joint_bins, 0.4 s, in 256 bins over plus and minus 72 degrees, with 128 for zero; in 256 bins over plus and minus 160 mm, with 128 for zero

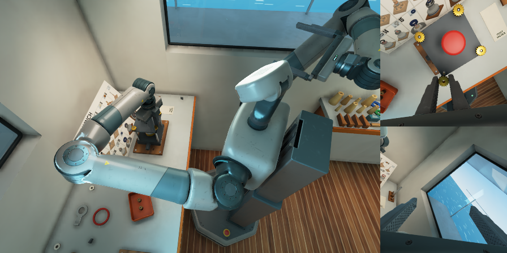R joints 36 135 103 135 142 -114 56, 56 -267 1406, 95 -30 -8, -17 -72 67, 128. L joints 109 24 -96 116 -73 84 88, 482 45 1020, -1 0 -100, -5 -100 0, 24. Torso joints 662. Base. Camera 86 430 1783, 26 -50 -82, -89 -45 0

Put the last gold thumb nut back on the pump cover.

128 128 128 128 128 128 128 255 127 128 127 128 127 128 130 1 128 128 128 128
